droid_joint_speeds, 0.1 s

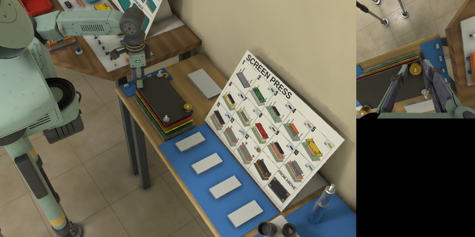R joints -90 97 72 129 72 100 158, 545 145 105, 0 0 -100, 34 94 0, 36. Torso joints 530. Camera 154 -799 1099, 32 55 -77, 86 -51 -1

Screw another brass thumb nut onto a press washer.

[0.05, 0.24, -0.13, -0.26, -0.24, 0.04, -0.63, 0.70, 0.000]
